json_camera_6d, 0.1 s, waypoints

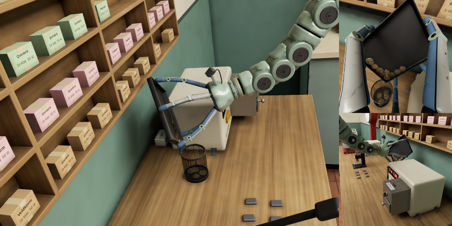R 5 7 999, -91 38 17, 26 21 94, 169, tips 0 -95 192, 109 -36 186, 52 71 192, -52 72 192, -103 -33 189. Camera 717, -16 -86 -49
{"arm": {"position": [0.005, 0.007, 0.999], "rotation": [-0.320, -0.901, 0.292, 0.264, 0.212, 0.941], "gripper": 0.169, "thumb": [0.000, -0.095, 0.192], "index": [0.109, -0.036, 0.186], "middle": [0.052, 0.071, 0.192], "ring": [-0.052, 0.072, 0.192], "little": [-0.103, -0.033, 0.189]}}

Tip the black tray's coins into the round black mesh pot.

{"arm": {"position": [0.013, 0.001, 0.989], "rotation": [-0.420, -0.883, 0.208, 0.287, 0.088, 0.954], "gripper": 0.154, "thumb": [0.001, -0.056, 0.196], "index": [0.102, -0.034, 0.190], "middle": [0.042, 0.045, 0.194], "ring": [-0.036, 0.049, 0.196], "little": [-0.103, -0.034, 0.189]}}
